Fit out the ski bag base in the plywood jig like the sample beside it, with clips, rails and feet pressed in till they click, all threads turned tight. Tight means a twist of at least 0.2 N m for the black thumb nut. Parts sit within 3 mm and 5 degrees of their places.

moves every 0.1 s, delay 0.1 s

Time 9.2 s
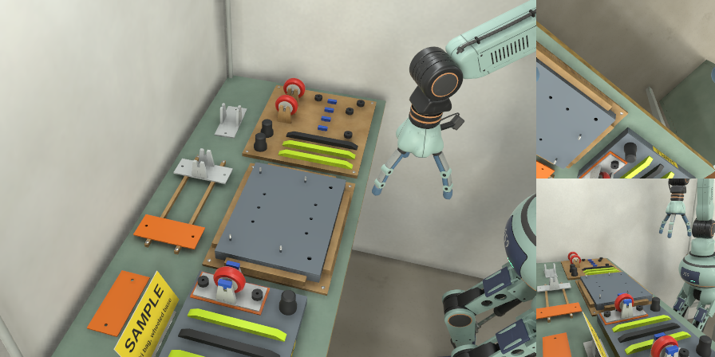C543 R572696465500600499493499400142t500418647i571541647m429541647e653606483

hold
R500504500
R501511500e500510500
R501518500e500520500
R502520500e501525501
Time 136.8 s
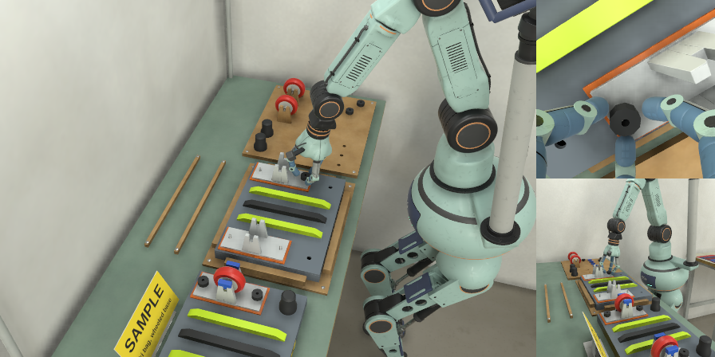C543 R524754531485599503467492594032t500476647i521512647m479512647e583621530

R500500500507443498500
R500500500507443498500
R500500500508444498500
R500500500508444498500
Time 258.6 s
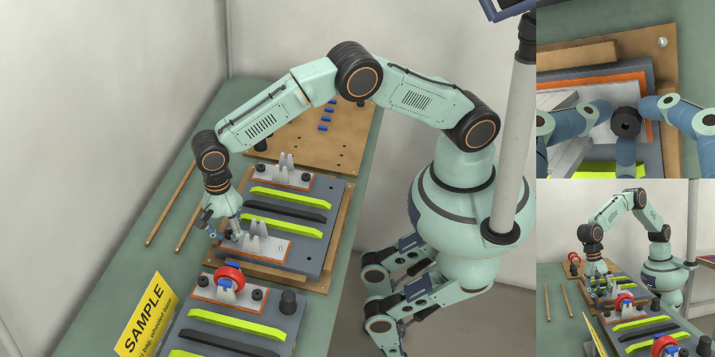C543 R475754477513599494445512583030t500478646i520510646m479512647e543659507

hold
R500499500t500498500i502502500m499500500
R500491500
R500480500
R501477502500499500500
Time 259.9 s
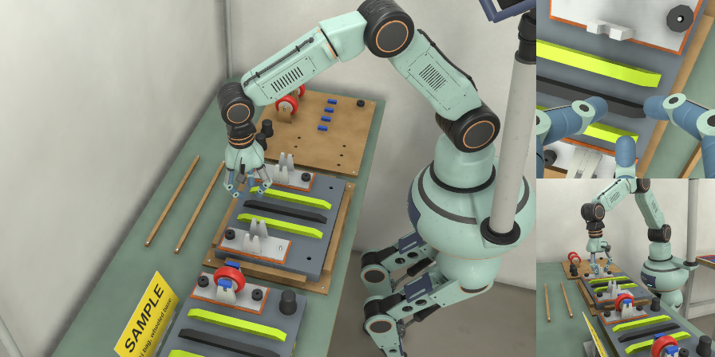C543 R490735499511599498413511549035t500475646i522513646m479512647e557638518

R532495549499472500500
R532497549499473500500
R532499549499473500500
R533500550499473500500
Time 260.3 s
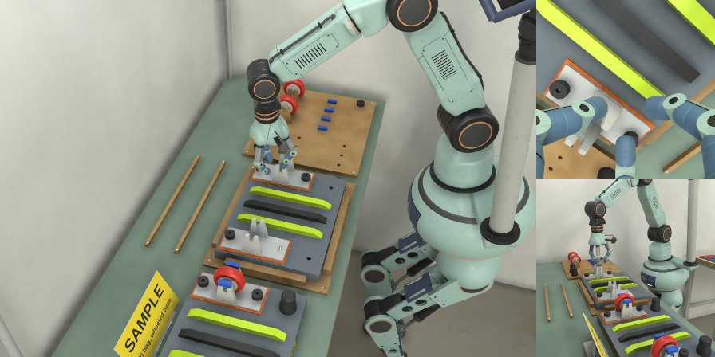C543 R503733521510599501401510509035t500475646i522513646m479512647e570628526

R532501549499475499500
R532502550499476499500
R532503550499476499500
R532503550499477499500
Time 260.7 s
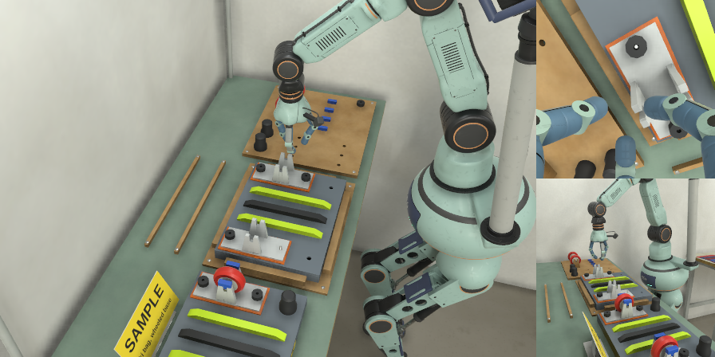C543 R518734543509600502405509471035t500475646i522513646m479512647e581622532

R532503549500478499500
R532505550500478499500
R532506550499479499500
R532506551499479498500
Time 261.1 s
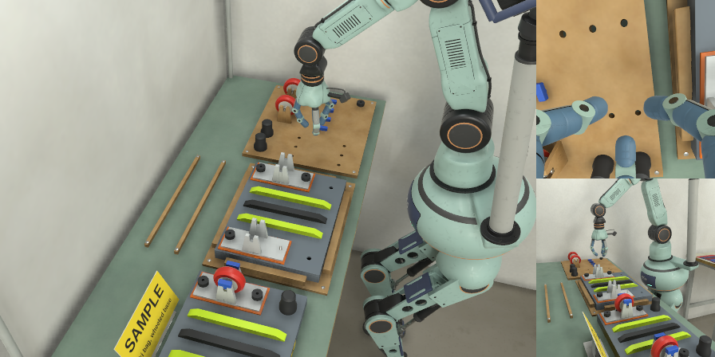C543 R532736565509600503420509441035t500475646i522513646m479512647e588619536

R532506551500479498500
R532508551500479498500
R533509551500480498500
R532509551500480498500
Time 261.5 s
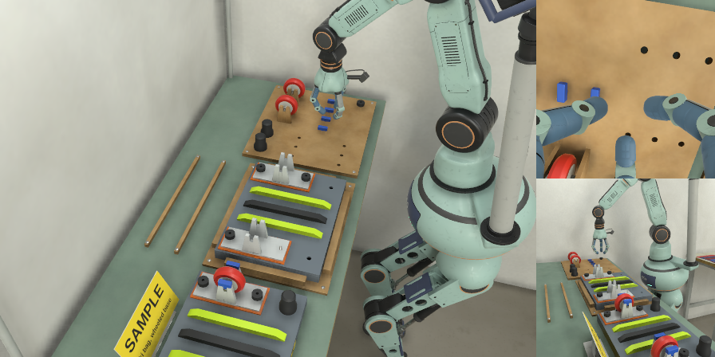C543 R546739587509599504442509419035t500475646i522513646m479512647e589619541

R532510550500479498500
R532511550500478498500
R531512551500478498500
R531515550500478498500
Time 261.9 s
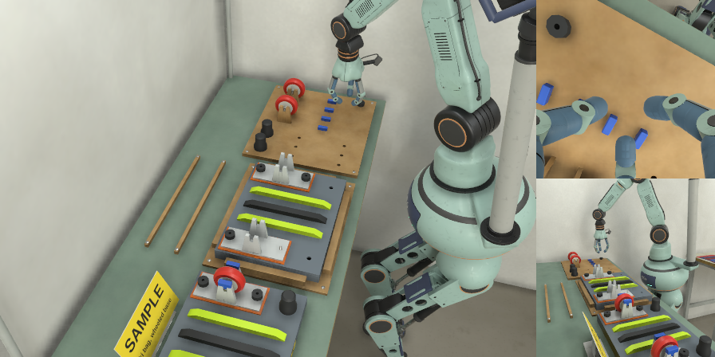C543 R560743609510599506471509405035t500475646i522513646m479512647e588621550

R530517548501478498500
R525518540501481499500
R518518529501486499500
R510514518501492499500
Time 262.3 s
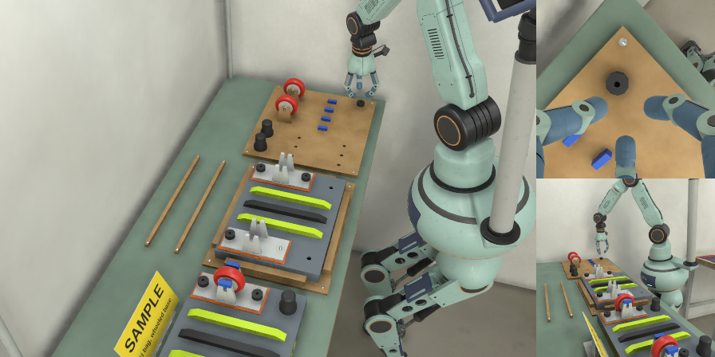C543 R572751627509599509501509400035t500475646i522513646m479512647e588626563

R503508508
R501507502501499500500
R500509500
R500507500
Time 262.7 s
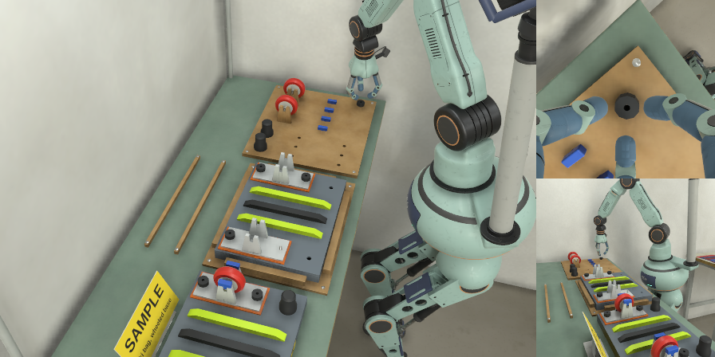C543 R574755630509599510506510401035t500475646i522513646m479512647e587628568

R500503500
hold
hold
R500506500
R500512500
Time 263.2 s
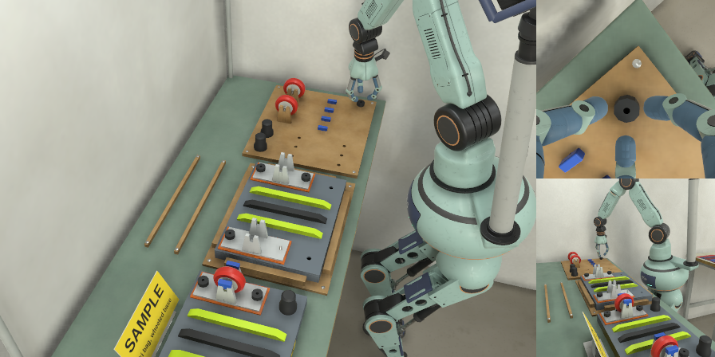C543 R574756630509599510506510401035t500475646i522513646m479512647e587629569

R499515500
R499514499
R500510499
R500505500
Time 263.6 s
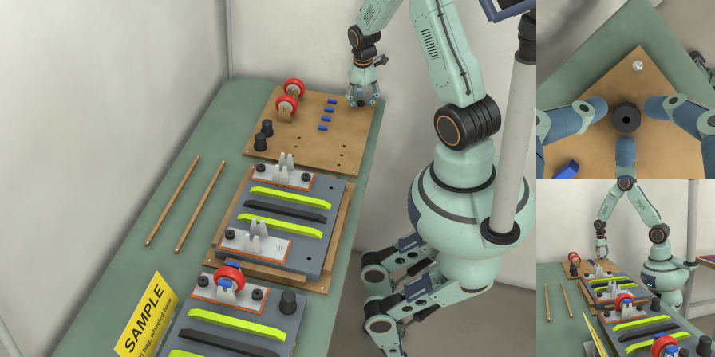C543 R574762630509599510506510401035t500475646i522513646m479512647e585632573

R500502500
hold
Rm499501500
hold
Rt500504500i496498500m504498500
Rm503498500
